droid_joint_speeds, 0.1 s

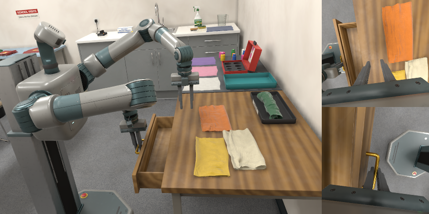R joints 100 -3 -117 122 -101 65 36, 380 75 723, 8 0 -100, -100 -1 -8, 12. L joints 120 24 -120 92 118 -75 -30, 636 129 942, 0 0 -100, 100 5 0, 38. Torso joints 573. Base. Camera 724 -1058 1497, -16 89 -42, 99 14 -9

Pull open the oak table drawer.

[0.00, 0.00, 0.00, 0.00, 0.00, 0.00, 0.00, 1.00, 0.00, 0.00, 0.00, 0.00, 0.00, 0.00, 0.00, 0.70, 0.000, 0.000, 0.000, 0.00]
